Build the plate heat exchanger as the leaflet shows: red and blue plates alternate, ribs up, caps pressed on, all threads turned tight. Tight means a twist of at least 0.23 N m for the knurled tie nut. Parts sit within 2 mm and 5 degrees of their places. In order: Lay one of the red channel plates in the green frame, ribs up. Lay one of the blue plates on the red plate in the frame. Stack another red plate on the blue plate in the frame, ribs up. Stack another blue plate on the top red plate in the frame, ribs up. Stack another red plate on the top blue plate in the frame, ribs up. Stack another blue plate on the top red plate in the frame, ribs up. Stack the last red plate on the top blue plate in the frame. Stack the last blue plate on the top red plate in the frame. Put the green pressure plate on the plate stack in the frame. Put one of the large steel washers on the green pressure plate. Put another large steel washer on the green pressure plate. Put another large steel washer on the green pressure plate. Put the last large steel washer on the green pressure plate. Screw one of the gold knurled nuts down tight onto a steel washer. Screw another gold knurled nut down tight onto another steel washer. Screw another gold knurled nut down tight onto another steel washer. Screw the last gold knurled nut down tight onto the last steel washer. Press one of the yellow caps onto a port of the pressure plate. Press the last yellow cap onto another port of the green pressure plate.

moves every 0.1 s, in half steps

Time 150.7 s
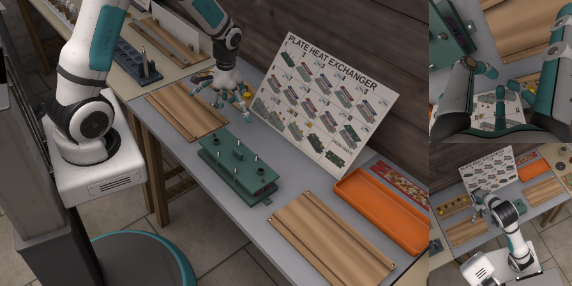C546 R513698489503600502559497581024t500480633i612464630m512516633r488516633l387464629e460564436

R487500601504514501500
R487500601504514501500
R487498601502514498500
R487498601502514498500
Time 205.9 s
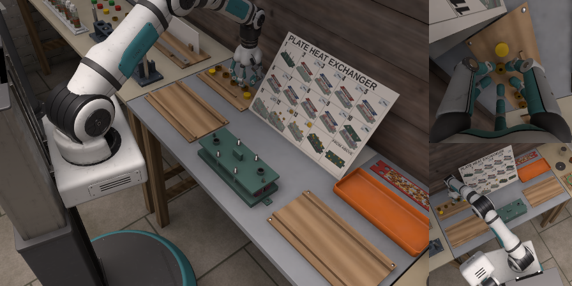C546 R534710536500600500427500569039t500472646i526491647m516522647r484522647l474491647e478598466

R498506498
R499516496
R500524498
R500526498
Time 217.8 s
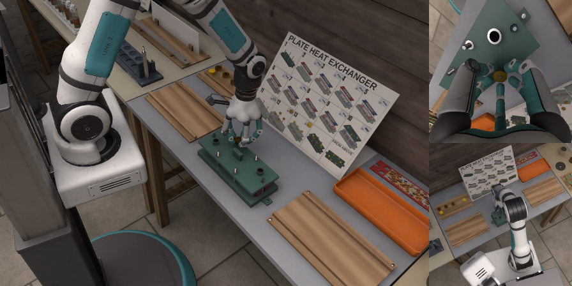C546 R524702449496599489584509553034t500475647i523492647m514520647r485520647l476492646e467563425

R498498498504400511500
R500498498504400513500
R500498498504402513500
R498498498504402511500
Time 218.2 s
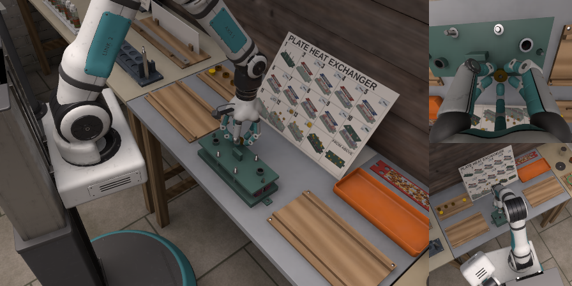C546 R524701449495599488524512596034t500475647i523492647m514520647r485520647l476492646e467563425

R498498498504400511500
R498498498504400511500
R498498498504400511500
R498498498504400513500
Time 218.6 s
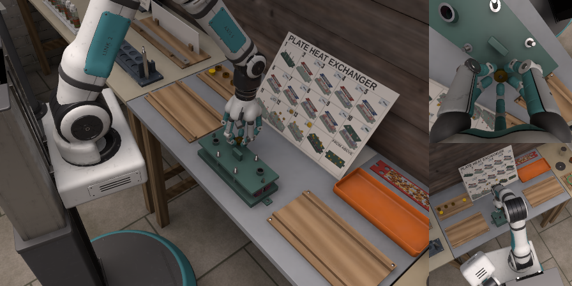C546 R524701449496599488449508586034t500475647i523492647m514520647r485520647l476492646e467563425

R500498498504400513500
R500500498504400511500
R498500498504400511500
R498498498504400511500
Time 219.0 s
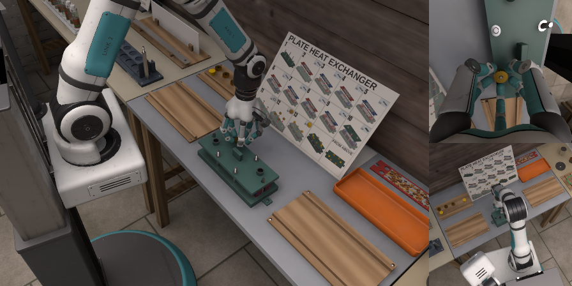C546 R524702449496599488404499527034t500475647i523492647m514520647r485520647l476492646e467563425

R498498498504408511500t500503500i497501500m499497500r501498500l502501500
R498504498503432509500t500505500i495502500m497495500r503496500l504501500
R500508498501460504500t500505500i495502500
R500504498502482502500t500505500i494502500m496495500r503496500l504501500
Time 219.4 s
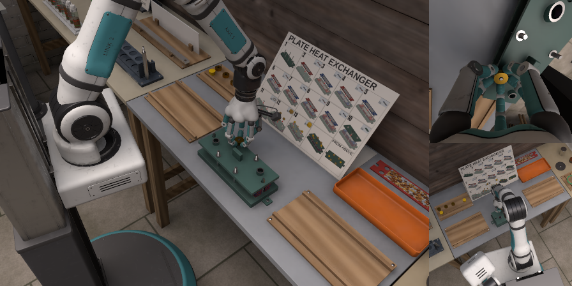C546 R524703449496599488402494483026t500480647i520494647m513517647r487517647l479493646e468563426

Rt500505500i499501499m499499499r503496500l504502500
Ri499500499r503496500l504502500
Rt500502498i495502497m497495497r502497498l503501498
R498500498500512498500t500507496i486504494m492488494r507491494l509503495
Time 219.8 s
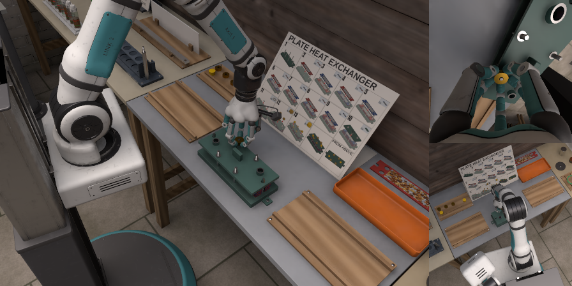C546 R524703449496599488402494483024t500482647i520494647m513517647r488516647l481494647e468563426

R498500498499550494500t500510494i481506491m488484491r509487491l514504492
R498498498496586489500t500511494i483506491
R500498498496598489500t500511494i483506490m488486490r509487491l514504492
R500500498496600489500t500514492i480507488m486484488r511485489l517506490
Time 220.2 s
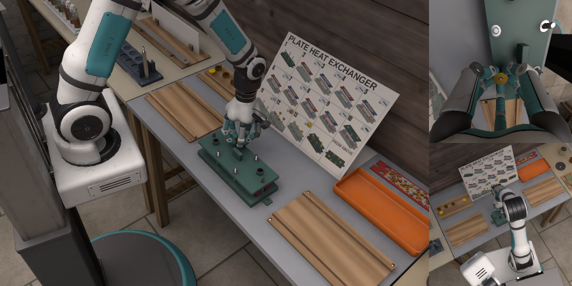C546 R524703449495599488410501544021t500482646i518494647m512515647r489515646l482494646e468563426

R500498498496600487500t500515491i478508486m485483487r512484488l519506488
R500498498496600487500
R500498498496600487500
R500498498496600487500m485484488
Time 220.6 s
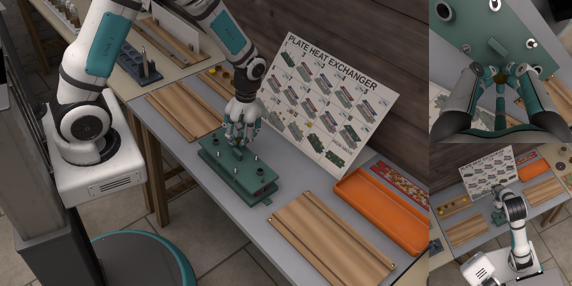C546 R524703449495599489466509594020t500482646i518494647m512514646r489514645l482493646e468564426

R500498498494600487500
R500498498494600487500
R500498498496600487500
R500498498496600487500t500516491i479508487m485486489r511485490
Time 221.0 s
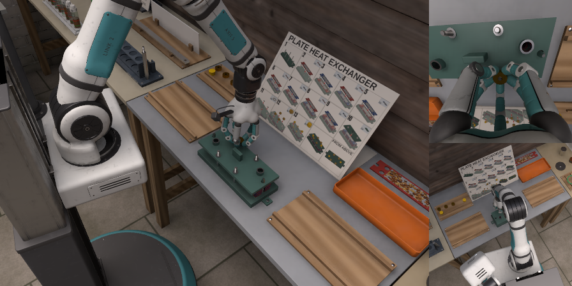C546 R524703449495599489541512590020t500481647i517494647m512513646r489514645l482493646e468564426

R500498498494600487500
R500498498494598487500
R500498498494598487500
R501498496494600489500i480506488m487486491r513486489l521508487
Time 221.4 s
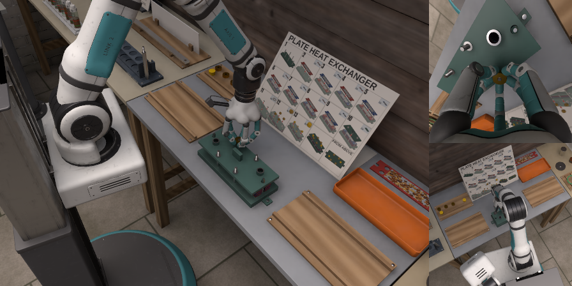C546 R524703449496599489593508537020t500482647i516495646m510514645r487514646l481492647e468563426

R501498496496600489500
R501498496496600487500
R501498496494600487500i481505489m489486490r515486488l522508485
R501498496494600489500
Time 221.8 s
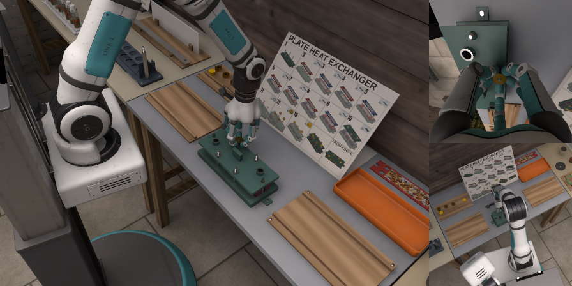C546 R524703449496599489592499462020t500482646i516495646m510514646r487514646l481493647e468563426

R499498496494600489500
R499498496494600489500
R499498496494600489500
R499498496496600489500i481504490m488485490r515484487
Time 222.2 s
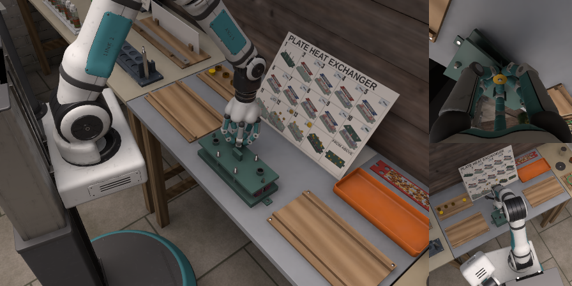C546 R524703449496599489540491409021t500483646i516495646m510515646r488515647l481493646e468563426

R499498496496600489500
R499498496494600489500
R498498498494598489500
R498498498496598489500
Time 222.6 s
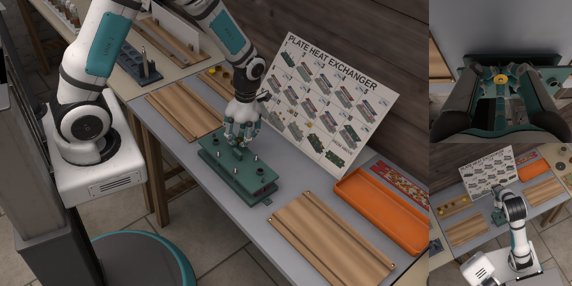C546 R524703449497599489466488407021t500483646i517495646m511515647r489516647l482494646e468563426

R499498496496596489500t500512493i483503491m488486490r512485488l518506489
R499496496497558495500t500505498i492501497m494494497r505493496l508502497
R498490498498504502500t500499500i499500500m499500500r499500500l500500501
R498490498501454506500i500500499m500501500l499500500
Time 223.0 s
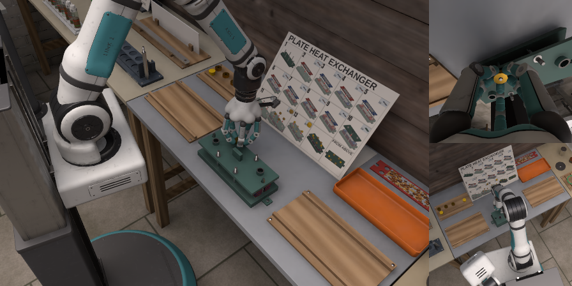C546 R524703449496599488442488419024t500481647i519494647m512516648r487516647l480493647e467563426

R498492498504416511500t500500499i500500499r500501500
R498496498504400513500t500500499i500500499m501500499r500501500l500500499
R498498498504398513500t500499499i501499499m502502499r500502499l498499499
R498498498504398513500t500497499i503499499m503503499r499504499l496499499
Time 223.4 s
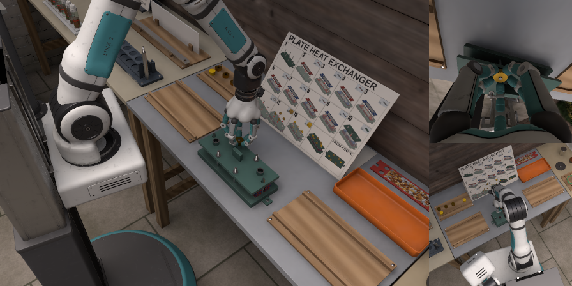C546 R524702449496599488513489402027t500479646i520494646m513518647r487518647l480493646e467563425

R498498498504396511500m503503499
R500498498506396511500t500498500m502502500r498502500l499500500
R500500498506398513500i502499501r499500500l500500501
R501500496504398513500t500499501m500501500
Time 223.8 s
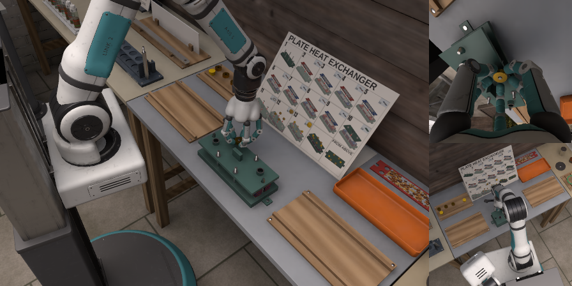C546 R524702449496599488580496440033t500477646i522493646m515520647r485520647l477493646e467563425

R498498498504396513500t500499501l500500501
R498498498504396513500t500499501m499500500
R498498498504398511500
R500498498504398511500
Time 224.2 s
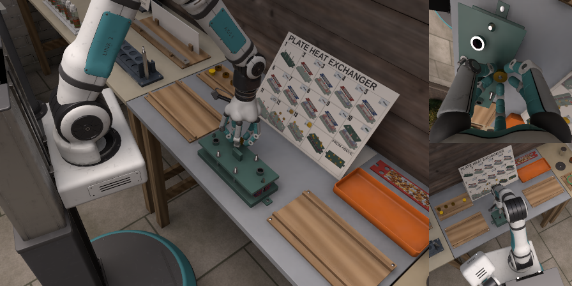C546 R524702449496599488599505514033t500476647i523493647m514520647r485520647l477493647e467563425

R500498498504396513500
R498500498504396513500
R498500498504398513500
R498498498504398513500
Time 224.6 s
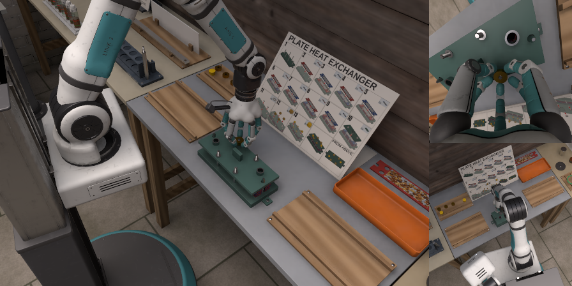C546 R524702449496599488559512580033t500476647i523493647m514520647r485520647l477493647e467563425

R500498498504396513500
R500498498504396513500
R498498498506398513500
R498498498506398511500
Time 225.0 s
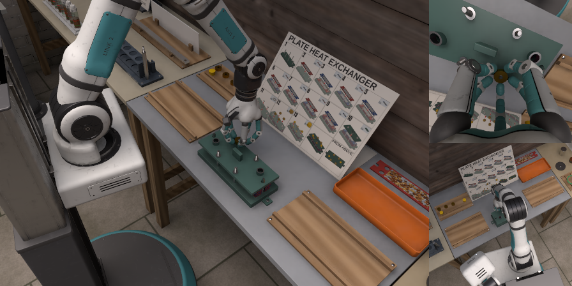C546 R524702449495599488483511598033t500476647i523493647m514520647r485520647l477493647e467563425

R498498498504398511500
R498498498504396513500
R500498498504396513500
R500498498504398511500
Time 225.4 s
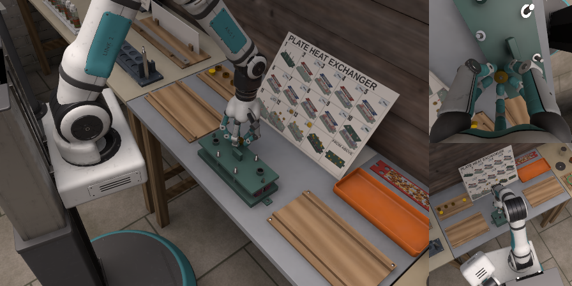C546 R524702449496599488418503557033t500476647i523493647m514520647r485520647l477493647e467563425

R498498498504398511500
R498498498504396513500
R498500498504398513500t500501500i499500500m500499500r501500500l501500500
R498504498505420509500t500505500i495501500m498496500r503497500l504501500
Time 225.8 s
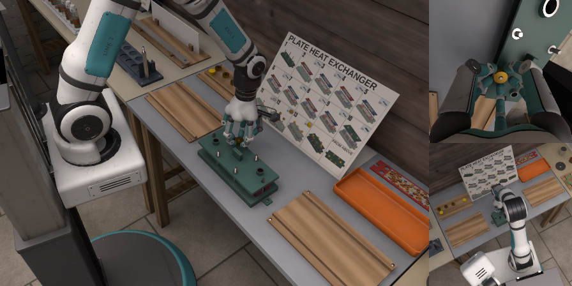C546 R524702449496599488401494485032t500476647i523493647m514520647r485520647l477493647e467563426

R498506498503448507500m497496500r503496500l505502500
R500504498501474504500t500505500i495502500m497496500r503496500l505502500
R500500498t500505500i495502500m497496500r503496500l505502500
Rt500502499i497501499m498498499r501499499l502501499
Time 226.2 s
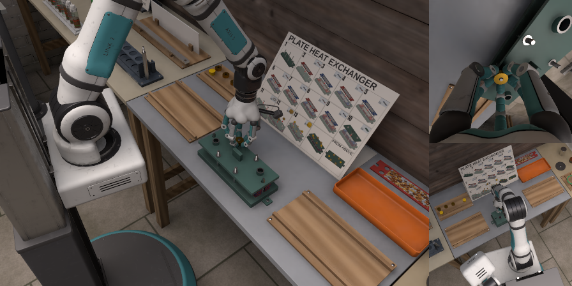C546 R524703449496599488406492468024t500481647i519494648m512517648r488517647l481494648e468564426

Rt500506496i489503494m493491494r506492495l510503494
R498500498500502498500t500512493i482505489m489485489r510486490l518506489
R498500498499534496500t500515492i479506487m487482487r512483488l521507487
R498498498497576491500t500514492
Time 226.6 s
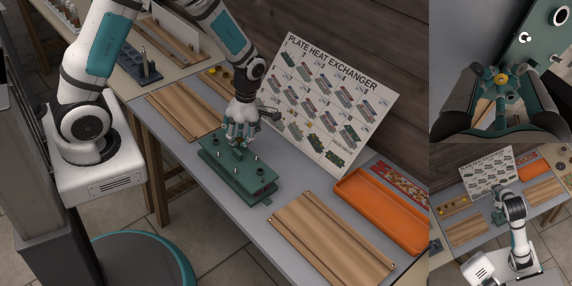C546 R524703449496599488401494486021t500482646i518495647m512515646r489515646l482494646e468564426

R498498498496598487500i480506487
R498498498496602487500m486484488
R498498498496602487500
R498498498496602487500
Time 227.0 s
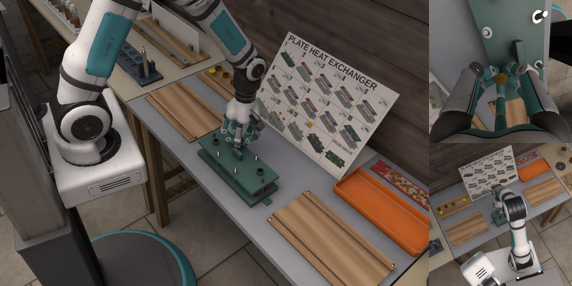C546 R524703449496599488420504559021t500482646i517494647m512514646r490515645l482494646e468564426

R498498498496602487500
R498498498496604489500m486486488r510485490
R500496498496604489500
R500496498494602487500
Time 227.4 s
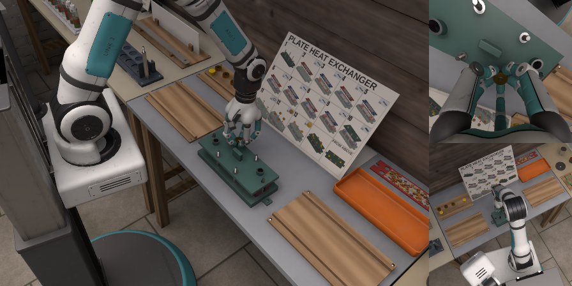C546 R524703449495599489486510598020t500482646i517494646m512514645r490515645l482494646e468564426

R500496498494602487500i480507487m486487490r510486491
R500496498494602487500
R500498498494602487500
R500498498496602487500
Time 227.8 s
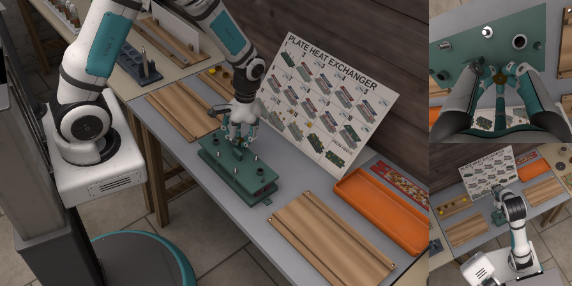C546 R524704449496599488560512579020t500481646i517494646m511514645r489514645l482493647e468564426

R500496498496602487500t500515491m487488491l521508486
R500496498494602489500
R500498498494602489500
R500498498494604487500i481505489m488488492r511485490l522508486
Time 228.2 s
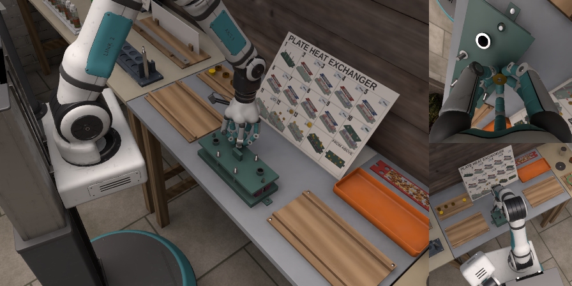C546 R524704449496599489599506513021t500482646i517495645m510515645r488515646l481493647e468564426

R501496496496604487500
R501498496496602489500
R499498496494602489500i482504490r513485489l523509485
R499498496494602489500
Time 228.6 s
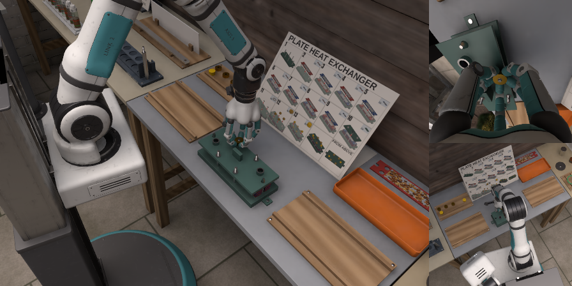C546 R524704449496599488580496439021t500482646i517495645m510515645r488515646l481493647e468564426

R499498496496602487500
R499498496496602487500
R499498496494602489500
R499498496493604491500i482502490m489486490r513483487
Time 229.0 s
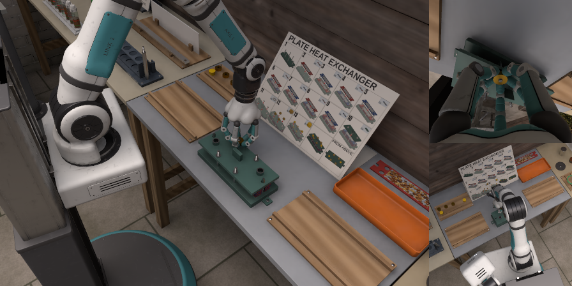C546 R524704449496599488513489402021t500483645i517495645m511516646r488516647l482494647e468564426

R499498496496604489500
R499498496496602487500
R499498496496602487500
R498496498495578491500t500507497i489502495m493492495r507490494l513505493
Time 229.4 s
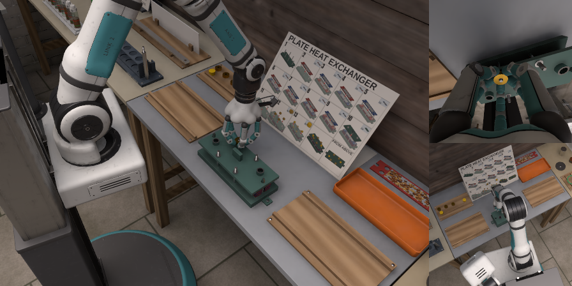C546 R524704449496599489441489420021t500483645i517495646m512515646r489516646l482494646e468564426

R498492498498526498500t500501500i499501500m499499500r500499500l501500500
R498490498501472504500t500499500i500500499m499500500r499500501l499500501
R499490496503430509500i500500499m499501499r499500500l499500500
R498494498502406511500t500500499m500501499r500501499l499500499
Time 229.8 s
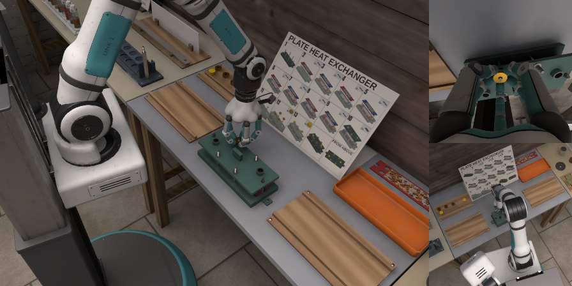C546 R524702449496599488467488407025t500480646i520495646m511517647r487517647l480493648e467563425

R498496498504398513500t500500499i500500499r500501499
R498498498504396513500t500498499i502499499m502503500r499503499l497499499
R498500498504396513500t500498499m502502500
R498500498504396513500i502499500
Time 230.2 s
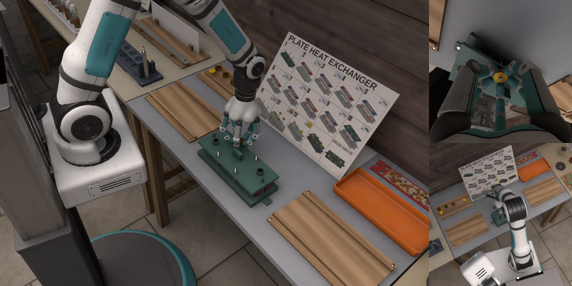C546 R524702449496599488544491411030t500478645i521494645m513519646r486519646l478493646e467563426

R498498498504398513500
R498498498506398513500
R500498498506396513500t500499501i501499501
R501498496504396511500t500498501i502499501
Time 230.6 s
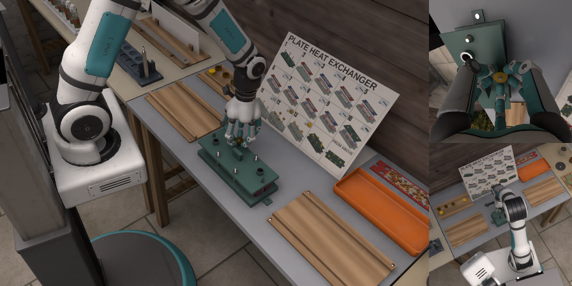C546 R524702449496599488595500469031t500477646i522493646m514519646r485520646l477493646e467563425

R498498498504398511500
R498498498504398513500
R500500498504396513500
R500500498504396513500
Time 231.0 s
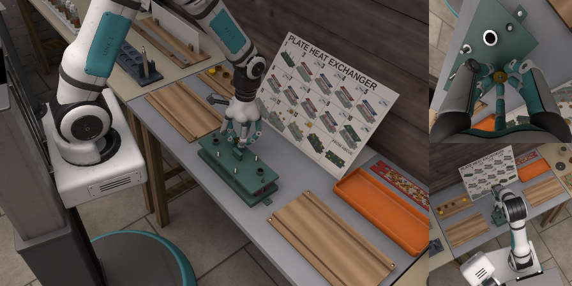C546 R524702449496599488589509545032t500476646i523493646m514519646r485520646l477493646e467563426

R498498498504398513500
R498498498504398513500
R498498498506398511500
R500498498506396511500
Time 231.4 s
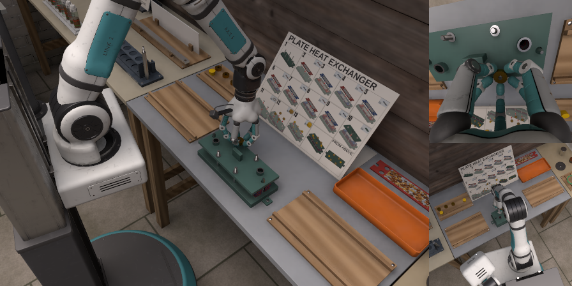C546 R524702449496599489530512595032t500476646i523493646m514519646r485520646l477493646e467563425

R500498498504396513500
R498498498504398513500
R498498498504398511500
R498498498504396511500
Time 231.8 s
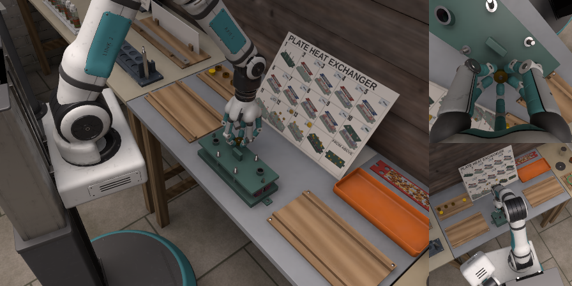C546 R524702449496599488453509588032t500476646i523493646m514519646r485520646l477493646e467563425

R498498498504396513500
R500500498504398513500
R500500498504398513500
R498498498504396511500
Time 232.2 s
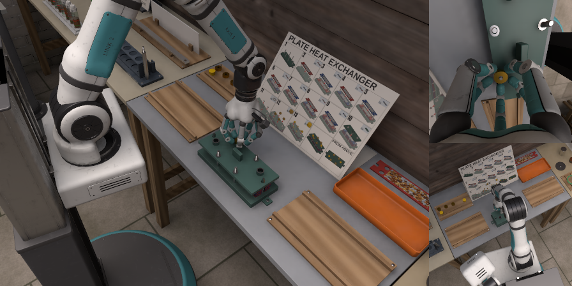C546 R524702449496599488404499528032t500476646i523493646m514519646r485520646l477493646e468563426

R498498498506396511500
R498500498504410511500t500502500i498500500m499498500r502498500l502501500
R500504498503438509500t500504500i496501500m498496500r503497500l504501500
R500506498501464504500r503496500
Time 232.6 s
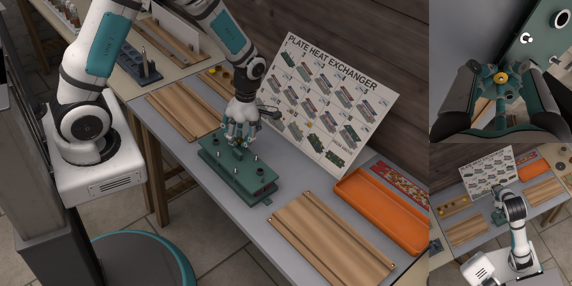C546 R524703449496599488405492471028t500478646i521493646m513517647r487518646l479493646e468564426

Rt500504500i496501500m497496500r503496500l504501500
R498498498502496500500t500504500i496501500m500501500r503496500l502501500
R498498498t500504500i501500500m500501500r499500500l499500500
Rt500504498i493502496m495493496r504494496l507503496
